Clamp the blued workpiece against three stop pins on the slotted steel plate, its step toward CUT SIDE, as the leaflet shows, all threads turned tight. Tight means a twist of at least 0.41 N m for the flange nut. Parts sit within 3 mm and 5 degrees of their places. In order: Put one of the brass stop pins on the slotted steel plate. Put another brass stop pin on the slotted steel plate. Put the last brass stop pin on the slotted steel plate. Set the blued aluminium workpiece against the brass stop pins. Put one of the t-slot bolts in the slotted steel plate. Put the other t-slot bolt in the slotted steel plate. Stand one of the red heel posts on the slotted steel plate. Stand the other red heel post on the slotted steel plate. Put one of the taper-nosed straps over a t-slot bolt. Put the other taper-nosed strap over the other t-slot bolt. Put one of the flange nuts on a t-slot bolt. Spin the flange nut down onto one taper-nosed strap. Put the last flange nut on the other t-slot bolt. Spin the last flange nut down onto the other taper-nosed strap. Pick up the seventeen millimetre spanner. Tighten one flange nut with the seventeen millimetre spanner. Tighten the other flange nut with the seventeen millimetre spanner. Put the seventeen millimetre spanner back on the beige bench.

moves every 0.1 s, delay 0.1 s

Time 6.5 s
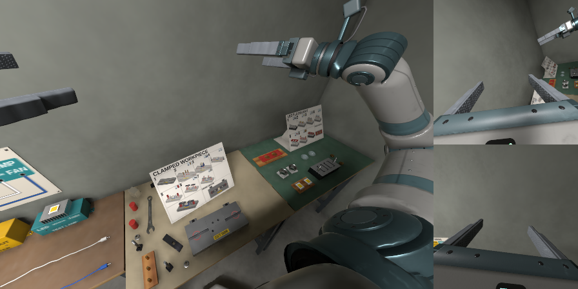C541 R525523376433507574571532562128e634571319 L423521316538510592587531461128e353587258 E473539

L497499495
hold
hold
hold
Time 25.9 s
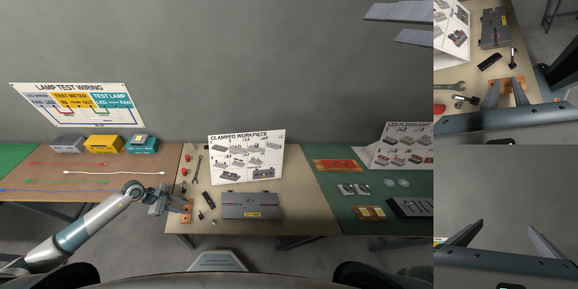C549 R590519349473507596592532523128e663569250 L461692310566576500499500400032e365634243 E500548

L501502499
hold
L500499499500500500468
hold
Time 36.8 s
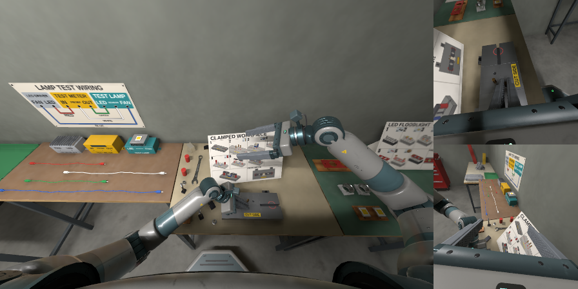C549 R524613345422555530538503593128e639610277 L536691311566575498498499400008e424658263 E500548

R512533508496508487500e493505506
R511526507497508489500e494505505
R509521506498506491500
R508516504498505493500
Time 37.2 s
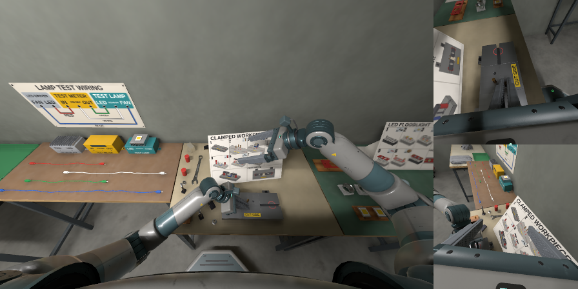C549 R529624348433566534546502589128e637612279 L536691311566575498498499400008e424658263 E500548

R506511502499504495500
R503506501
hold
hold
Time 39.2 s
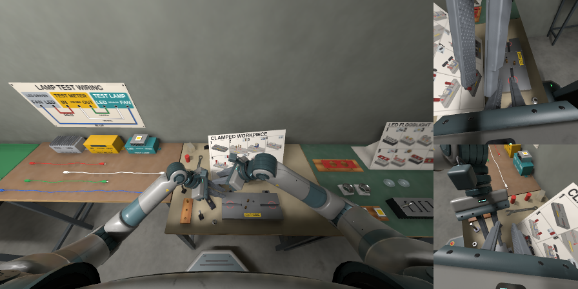C549 R496656330443577527542500591032e609636284 L504673322568573502503500400020e400651266 E500548

R452541476501492502500 L436485528500494500500
R454547473500491501500 L436482532501492500500
R456554467498490501500 L433476540501491500500
R461559462497490500500 L431472547501489500500e463473506
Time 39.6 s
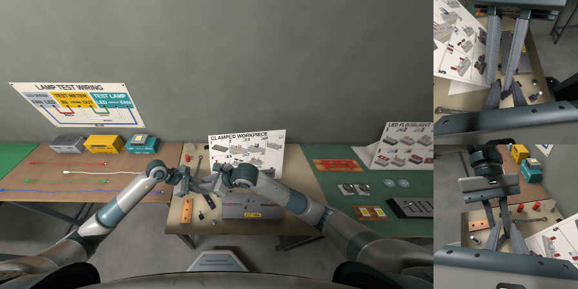C549 R480663329437572528538497593027e597643282 L485674326568574505508499400026e386645262 E500548

R502499499500500500500 L502499499500500500500
hold
hold
L500499501498500500505
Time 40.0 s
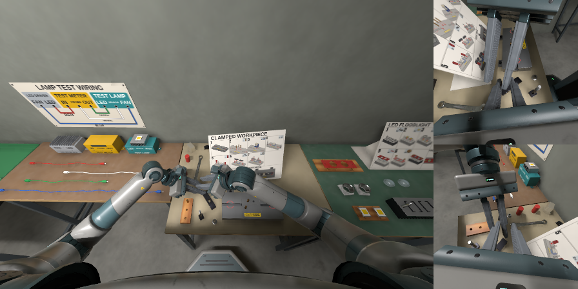C549 R478664330436570531539496592031e595645279 L483674326567574506508501400021e382644260 E500548

hold
L499499500499500500494
L491497500
L479496501
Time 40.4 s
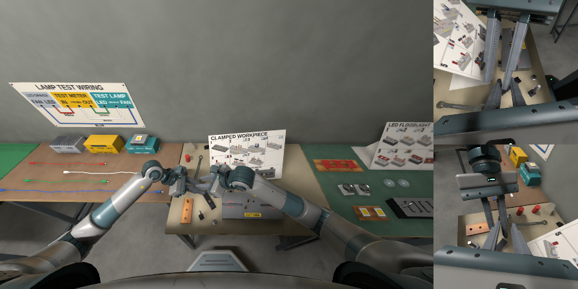C549 R478664330436571530538496592031e595645280 L483674326567574505508499400022e382643261 E500548

L465494502
L455492505500498500500
L448491510500497500500
L445491517500495500500e471478491
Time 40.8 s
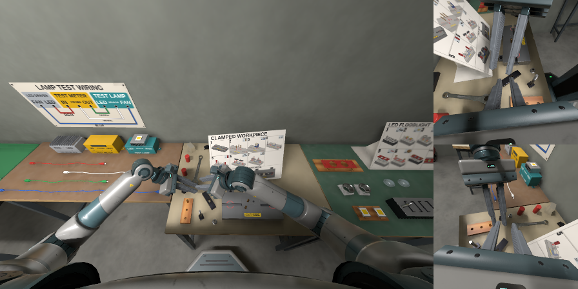C549 R478664329436571529538497592032e595645279 L471672327567574505509499400021e375639259 E500548

L444489524500493500500e474479494
R500501498 L444487527500491500500e477479495
R495507493500499500500 L445485529500490500500
R489515487499497501500 L447485529500490499500
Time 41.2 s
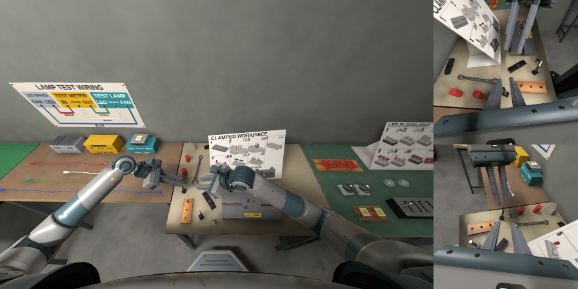C549 R478664329436571529538497593032e595645280 L453669335567574511517499401021e366632256 E500548

R482524481498496500500 L453486528500490498500
R479530478498494499500 L460487526501491497500
R478532477498493498500 L467489522501493497500
R480533478497493498500 L475491518501494498500
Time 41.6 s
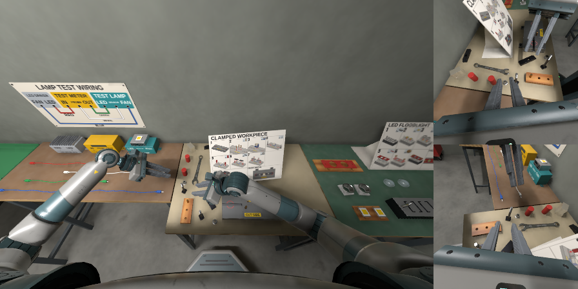C549 R472672323435572524533498594032e592648277 L437665345567572518527498404021e360626255 E500548

R483530481497494498500 L485494511
R488525485498495499500
R493516490
hold
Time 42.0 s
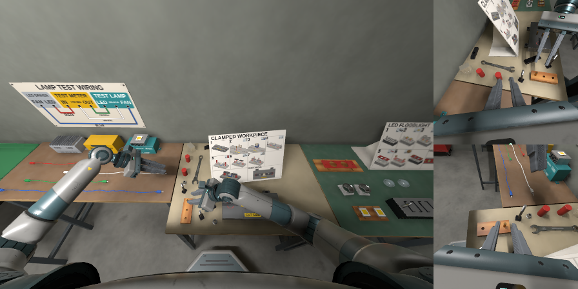C549 R466682318435574517526501596032e588650276 L432663348567571521531498405021e358624255 E500548

hold
hold
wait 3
R502498499 L503500498
hold
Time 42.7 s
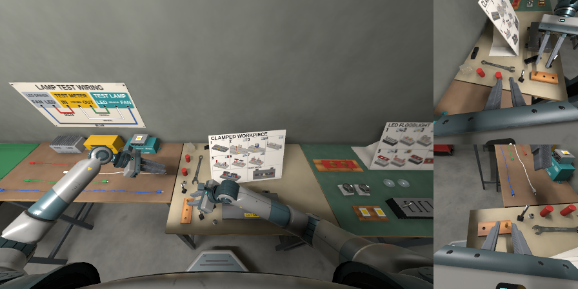C549 R466683317435574517526501597032e587650275 L432663348567571521531499405021e358624255 E500548

hold
hold
hold
R496506502
R491514504501501500500
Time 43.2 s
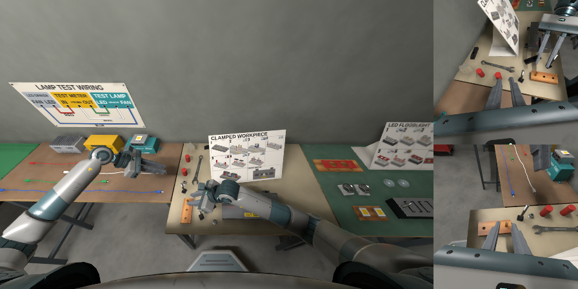C549 R466683317435574517526501597032e588650275 L433663348567571521531499405021e358624255 E500548

R487518506
R487518505501502501500
R489516504
R492514502
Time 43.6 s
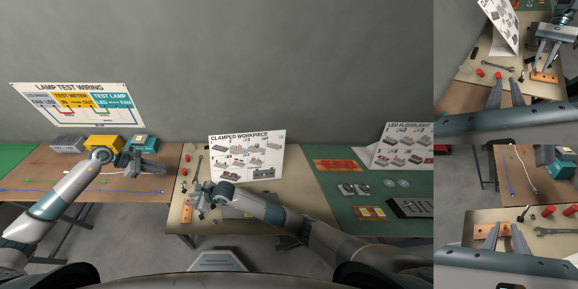C549 R462689319435573518527500596032e584652275 L433663348567571521531499405021e358624254 E500548

R494511501500500500500
R495508500
R497505500
hold
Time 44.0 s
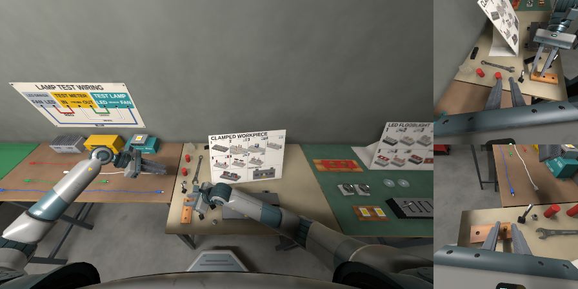C549 R459693320435573518527500596032e581653274 L433663348567571521531499405021e358624255 E500548

hold
R501499499500500500468
hold
hold
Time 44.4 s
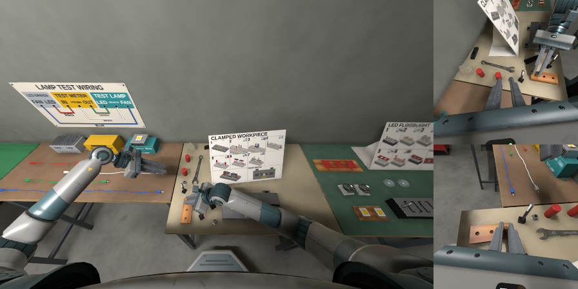C549 R459693320435573518527500596009e581653274 L433663348567571521531499405021e358624255 E500548

hold
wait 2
R501490499
R501481499
R504476500
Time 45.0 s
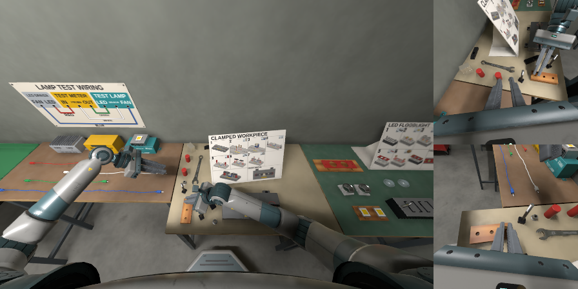C549 R459692320435573518527500596009e581653274 L433663348567571521531499405021e358624255 E500548

R507476500
R515480499500501500500
R523482499
R534484499500502500500
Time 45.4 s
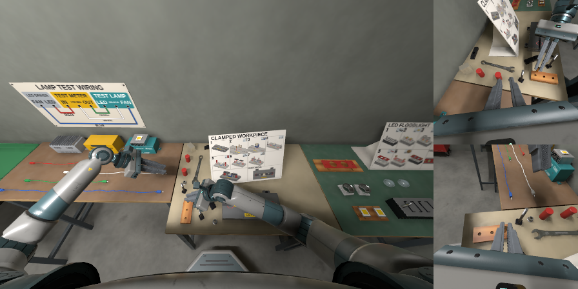C549 R462685320435574519528500596009e582651276 L433663348567571521531499405021e358624254 E500548

R544485500500503501500e540489496
R554486500
R562487500500502501500
R567487501
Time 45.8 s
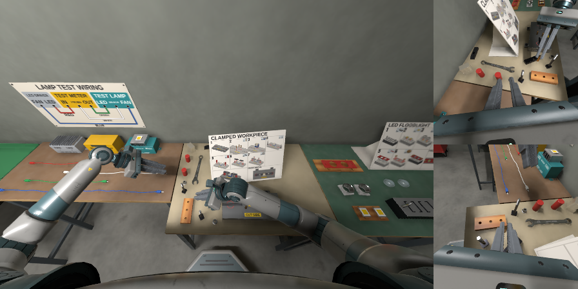C549 R476680320435573521530500595009e594648274 L433663348567571521531499405021e358624255 E500548

R569488501
R570489503
R570490503500499500500
R570491504500498500500e562454488
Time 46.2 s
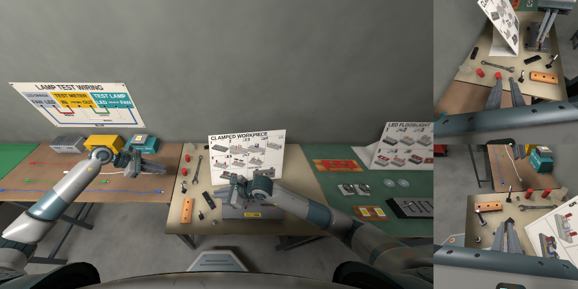C549 R498676321435573521531500595009e615640269 L432663348567571521531499405021e358624255 E500548

R570493503500497500500e560450487
R569495503e556448485
R568498501500497500500
R562502499
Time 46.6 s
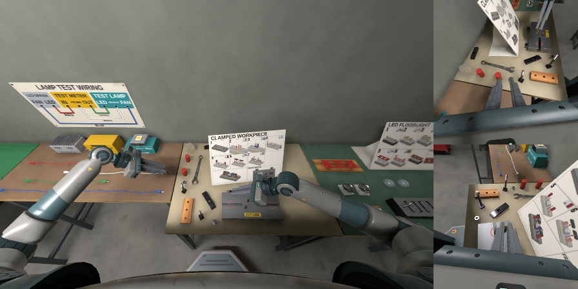C549 R521674322435573519529500596009e635624265 L432663348567571521531499405021e358624254 E500548

R555506497
R545512494
R536517493 L500499499
R526522492
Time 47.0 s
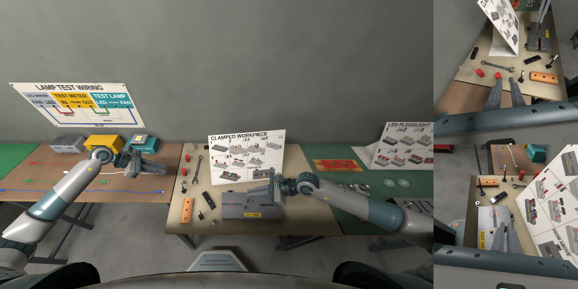C549 R539677321434573518527500596009e647610258 L432663348567571521531499405021e358624255 E500548

R518524493
R510519494
hold
hold
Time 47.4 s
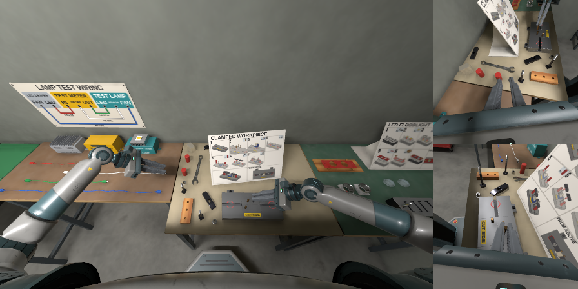C549 R544684320434573518527500596009e649608254 L432663348567571521531499405021e358624255 E500548

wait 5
R499499499
hold
hold
hold
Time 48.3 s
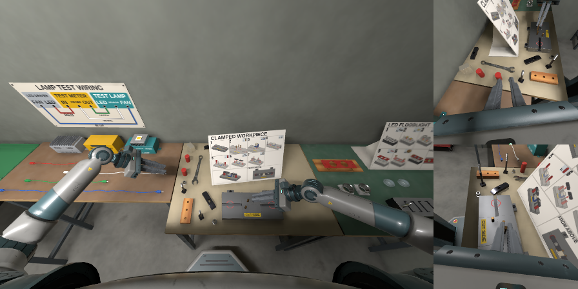C549 R544685319434573518527500596009e649608254 L432663348567571521531499405021e358624255 E500548

hold
R500502499
R500504499
R500506499
R500506499
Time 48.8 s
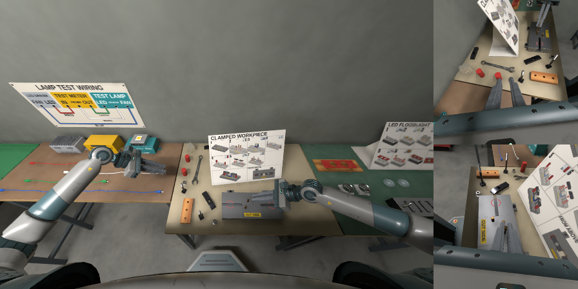C549 R544686319434573518527500596009e649609254 L432663348567571521531499405021e358624255 E500548

R500505499
R500504499
hold
R500502499
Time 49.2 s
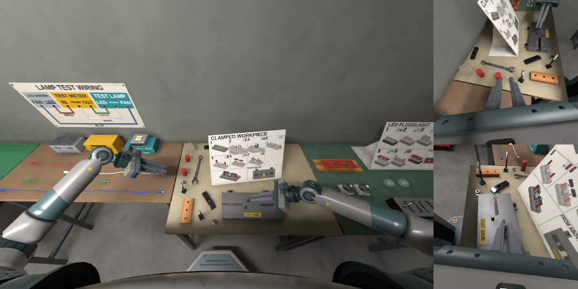C549 R544687319434573518527500596009e649610254 L432663348567571521531499405021e358624255 E500548

R500502499
R500503499
R500504499
R499506499
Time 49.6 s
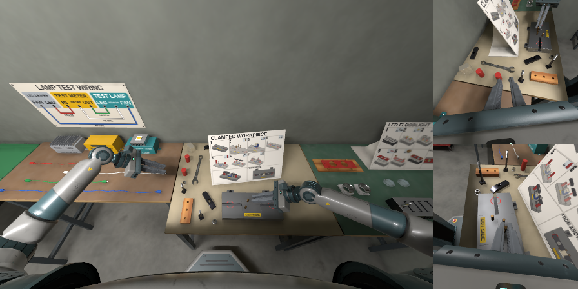C549 R545688320434573518527500596009e649610254 L432663348567571521531499405021e358624255 E500548

R499505500
R499504499
R499503499
R499503499
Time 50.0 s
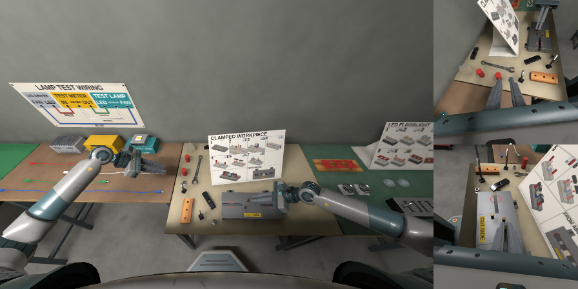C549 R545690320434573518527500596009e648611254 L432663348567571521531499405021e358624255 E500548

hold
R499502499
hold
hold
R500499499
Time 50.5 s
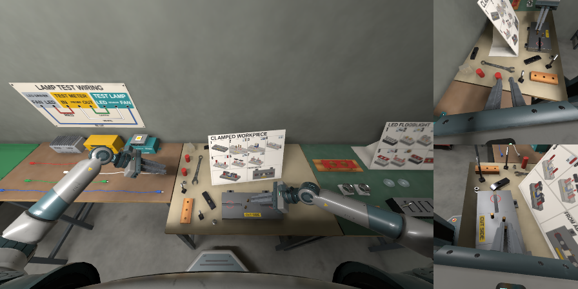C549 R545691320434573518527500596009e648611254 L432663348567571521531499405021e358624255 E500548

hold
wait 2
R499500499500500500511 L502501510501499500500
R500499499 L505504523501497500500
R505492498 L508509538500495500500
